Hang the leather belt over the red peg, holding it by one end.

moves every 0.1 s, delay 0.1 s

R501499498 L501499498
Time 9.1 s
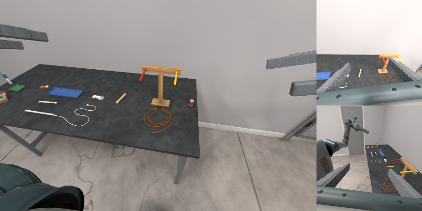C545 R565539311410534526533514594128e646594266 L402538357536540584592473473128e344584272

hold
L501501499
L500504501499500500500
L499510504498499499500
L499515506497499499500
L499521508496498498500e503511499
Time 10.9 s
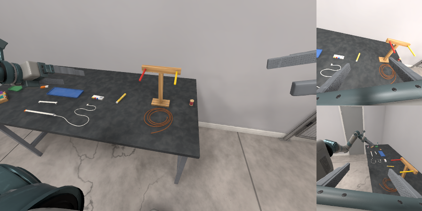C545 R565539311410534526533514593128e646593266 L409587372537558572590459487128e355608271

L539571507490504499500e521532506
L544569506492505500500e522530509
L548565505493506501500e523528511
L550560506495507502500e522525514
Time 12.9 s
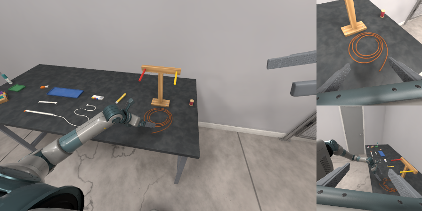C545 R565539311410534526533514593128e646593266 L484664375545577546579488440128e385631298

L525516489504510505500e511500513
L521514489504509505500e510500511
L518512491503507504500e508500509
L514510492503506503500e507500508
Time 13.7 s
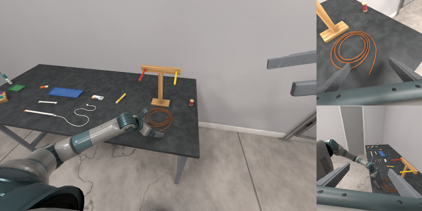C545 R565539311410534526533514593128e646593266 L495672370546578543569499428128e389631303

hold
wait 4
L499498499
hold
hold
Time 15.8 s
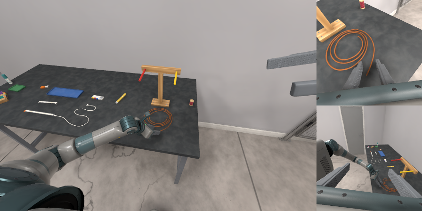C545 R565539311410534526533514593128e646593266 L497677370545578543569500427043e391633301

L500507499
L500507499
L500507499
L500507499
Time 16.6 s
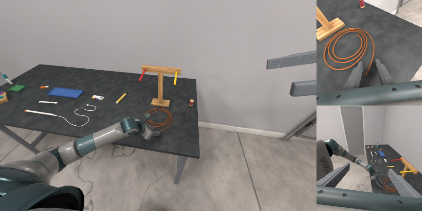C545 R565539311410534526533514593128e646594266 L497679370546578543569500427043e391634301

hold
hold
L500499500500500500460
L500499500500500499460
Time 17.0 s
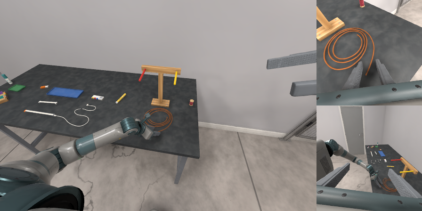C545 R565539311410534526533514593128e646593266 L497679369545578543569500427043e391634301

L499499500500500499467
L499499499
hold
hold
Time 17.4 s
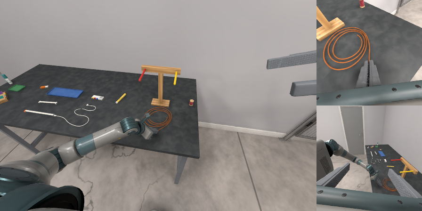C545 R565539311410534526533514593128e646593266 L497679370546578543569499427004e391634301

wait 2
L499490500500500501500
L497480501
L495465503
L493455504
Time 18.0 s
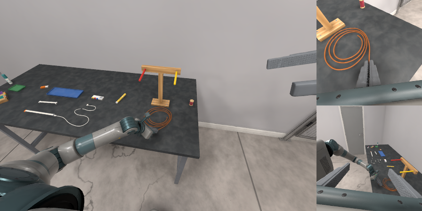C545 R565539311410534526533514593128e646593266 L497677370546578543569500427004e391633301

L490445505
L488439507
L487435508
L486434509
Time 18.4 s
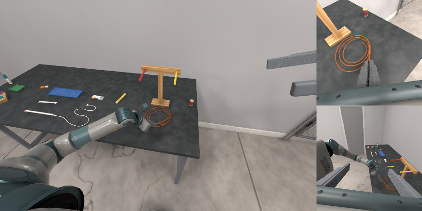C545 R565539311410534526533514594128e646593266 L494658372545578543569500428004e388625309

L485433509e491466527
L484434509
L483436510
L483440509
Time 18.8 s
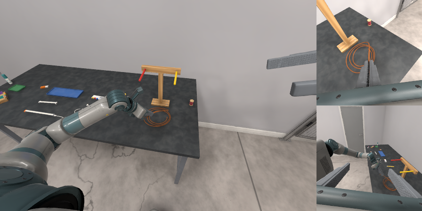C545 R565539311410534526533514593128e646593266 L489637375545578543569500428004e384614317

L485449509
L488459507
L493474504
L496486502
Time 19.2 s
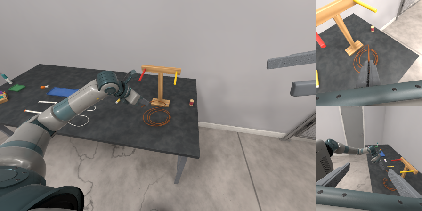C545 R565539311410534526533514593128e646593265 L484621378545578543569500427004e383606322

hold
hold
hold
hold
L500489501500499500500
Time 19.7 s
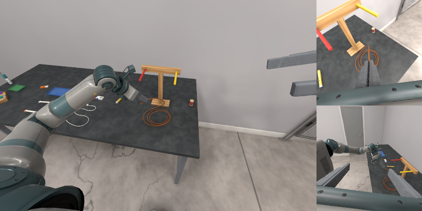C545 R565539311410534526533514593128e646593265 L484619378545578543569500427004e383605322

L500478504500498501500
L500461508499496501500
L501450512499494501500
L501440518499493501500
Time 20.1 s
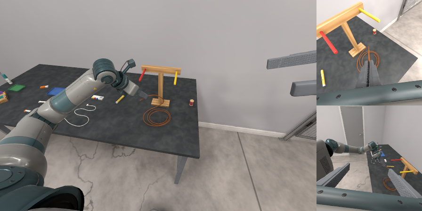C545 R565539311410534526533514593128e646593265 L484609381543579544571500430004e386601328

L501434522499492501500
L500433528499492501500
L500434533500491501500e523450533
L500438540500491501500e520447529
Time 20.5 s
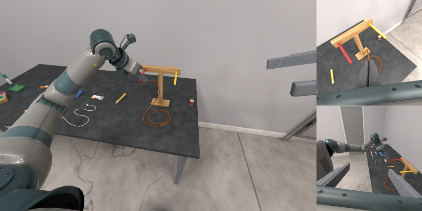C545 R565539311410534526533514593128e646593265 L484589389538580546577500437004e395589339

L500443547501492500500e516443524
L499450554501492499500e518452520
L497458560502492499500
L490466564503491499500
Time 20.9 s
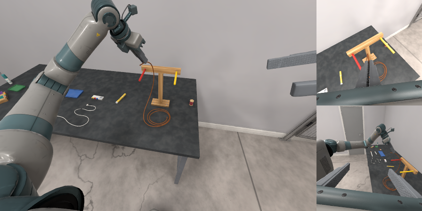C545 R565539311410534526533514593128e646593265 L484573404534580549582500443004e399575345

L481474565503490499500
L466483561504487499500
L453491555504484499500
L440499545504482499500
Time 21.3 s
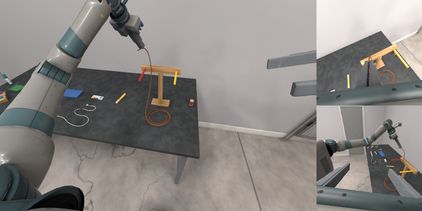C545 R565539310410534526533514593128e646593265 L475565426528579555589500455004e404565349

L432504537503481499500
L427510528503481500500
L426514522502481500500
L426518517502481500500
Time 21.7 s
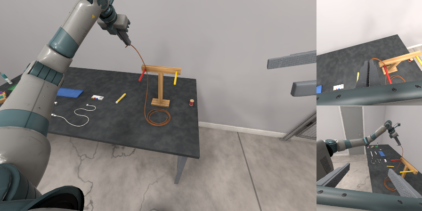C545 R565539310410534526533514593128e646593265 L453567437516577562597500474004e396566345

L427521514501481500500
L429525512502482500500
L431529511502483500500
L434534510502485501500
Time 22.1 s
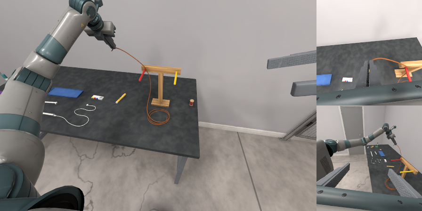C545 R565539310410534526533514593128e646593265 L430576442504576565600500495004e386569339

L436539509502486501500
L441545508501488501500
L445549506501489500500
L450553505502490500500
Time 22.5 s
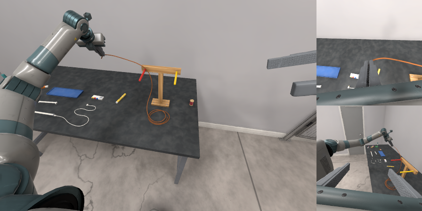C545 R565539311410534526533514593128e646593265 L410590445494575566600500509004e378574332

L454557504502492500500
L460561502502493501500
L466564499502495501500
L473567495502496501500
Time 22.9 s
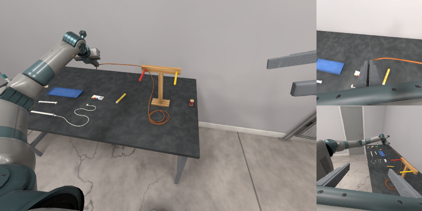C545 R565539311410534526533514593128e646593265 L397609447488574567598500517004e373581325

L480568491501497500500
L489569486501498500500
L497569482
L506568477
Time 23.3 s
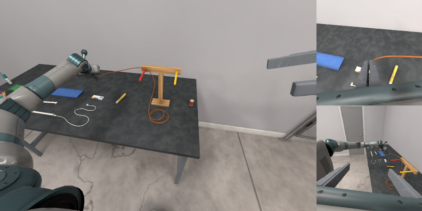C545 R565539311410534526533514593128e646593265 L391632443486573567598500520004e369588319

L513566473500501500500
L520563470500502500500
L524561468
L528557467500503500500
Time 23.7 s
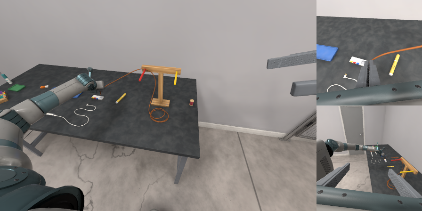C545 R565539311410534526533514593128e646593265 L396653435487573568598501519004e368595313

L529552467500503500500
L528544470500503500500
L525536474499503500500
L520527480
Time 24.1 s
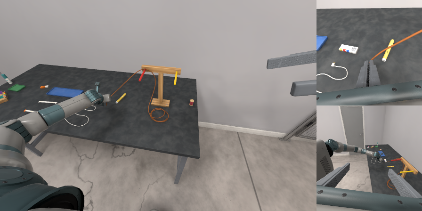C545 R565539311410534526533514594128e646593266 L405669425489573568599501516004e369603308

L516520484
L510512490500501500500
hold
hold
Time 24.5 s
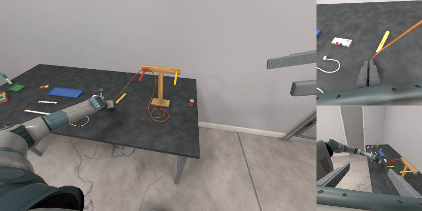C545 R565539311410534526533514593128e646593266 L409675422490573568599501514004e370606307

hold
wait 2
L500499499500500500540
L500499499500500500540
L500499499500500500540
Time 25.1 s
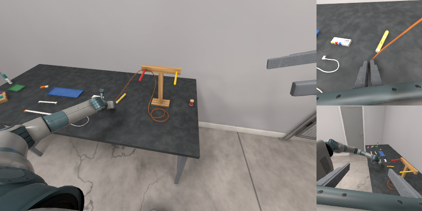C545 R565539311410534526533514593128e646593266 L410675422490573568599501514024e370606307

hold
hold
hold
L500497498500500500504
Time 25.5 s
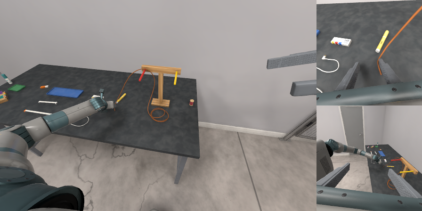C545 R565539311410534526533514593128e646593266 L410675422490573568599501514064e370606307

L500492494
L500485488500500500506
L500476481
L500468475500500500507
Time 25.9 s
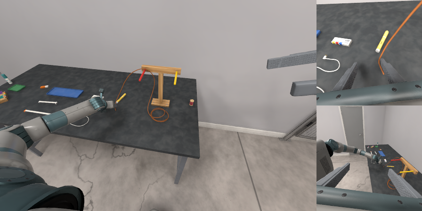C545 R565539311410534526533514593128e646593265 L410673420490573568599501514074e369605306

L501461471
L501458468500500500505
L501459469
L501462471500500500504e482469492
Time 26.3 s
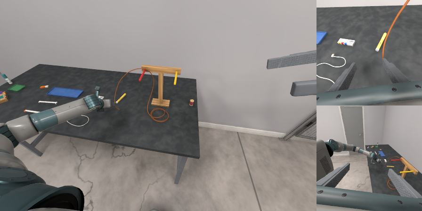C545 R565539311410534526533514594128e646593266 L410662412490573568599501514086e362598303

L500468476
L500474480
L500483487
hold
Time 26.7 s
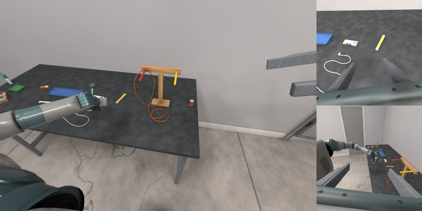C545 R565539311410534526533514594128e646594266 L410651403490573568599501514090e355587300

hold
hold
hold
hold
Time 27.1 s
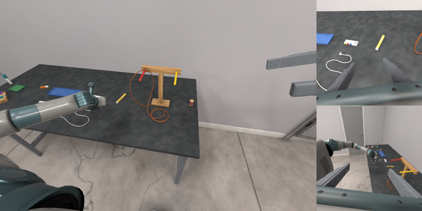C545 R565539311410534526533514593128e646594265 L410650402490573568599501514090e355586299

hold
hold
hold
hold
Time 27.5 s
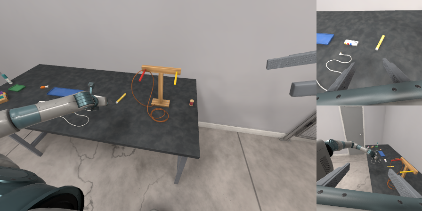C545 R565539311410534526533514594128e646594265 L410650402490573568599501514090e355586299

hold
hold
hold
hold
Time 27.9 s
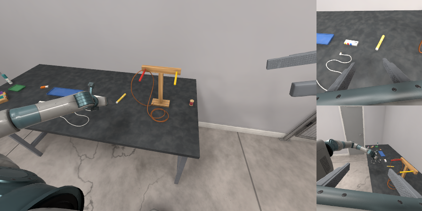C545 R565539311410534526533514593128e646594265 L410650402490573568599501514090e355586299

hold
hold
hold
hold
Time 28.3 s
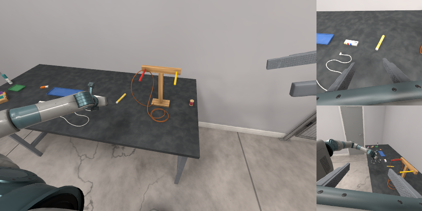C545 R565539311410534526533514593128e646594265 L410650402490573568599501514090e355586299

hold
hold
hold
hold
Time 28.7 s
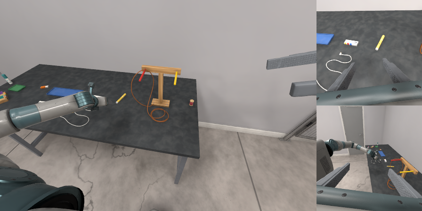C545 R565539311410534526533514593128e646594265 L410650402490573568599501514090e355586299

hold
hold
hold
hold
